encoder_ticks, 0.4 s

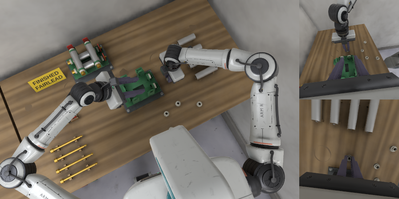R joints 104 22 -126 83 -72 62 -46, 517 -143 23, 0 0 -100, -99 -15 0, 14. L joints 87 44 -85 105 107 -52 -26, 476 12 184, 11 -70 -71, -99 -15 0, 42. Torso joints 383. Base. Camera 187 57 1128, 23 -7 -97, -32 -95 -1
3231,2300,613,2997,1231,2753,1521,14,3043,2552,1082,3245,3269,1453,1749,42,383,0,0,2048

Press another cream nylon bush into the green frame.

3263,2340,663,3013,1283,2787,1488,0,3043,2552,1082,3245,3269,1454,1749,42,383,0,0,2048
